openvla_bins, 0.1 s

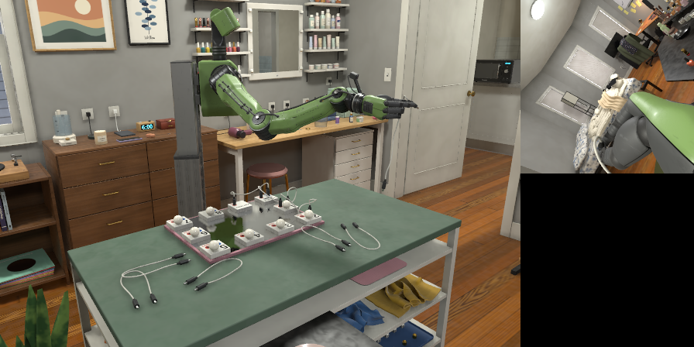R 453 -210 1255, 100 1 -8, -8 43 -90, 1, tips 14 34 125, 16 56 127, 6 45 65, -10 42 59. Base. Camera 1415, -2 -96 -29

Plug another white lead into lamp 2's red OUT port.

128 128 128 128 128 128 0 128 128 128 128 128 128 128 128 128 128 128 128 128 128 128
